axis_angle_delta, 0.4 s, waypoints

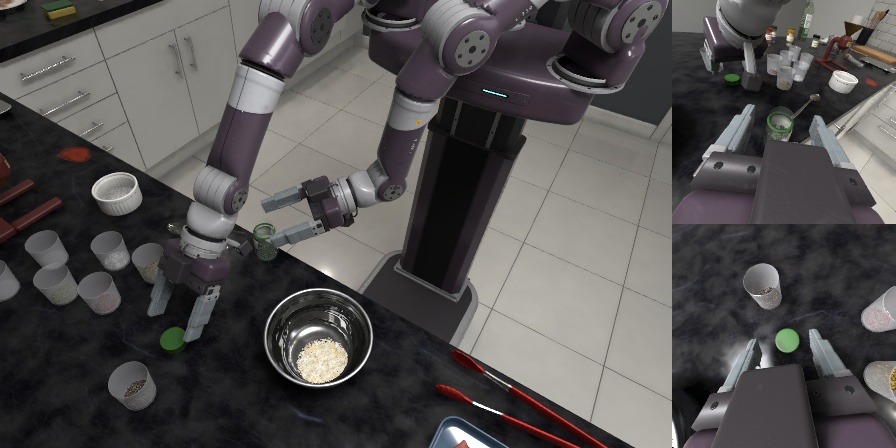R 725 -189 54, 65 0 -76, 1 -100 0, 70. L 490 -177 83, 74 -63 -25, -65 -76 1, 80. Camera 892 207 670, -58 -36 -73, -55 83 3

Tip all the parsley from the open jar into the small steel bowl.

right position: 1.7 -0.2 -3.4; rotation: 0.37 -0.78 0.50 0.3
left position: 1.8 -1.1 -4.2; rotation: 0.63 0.71 0.33 0.1
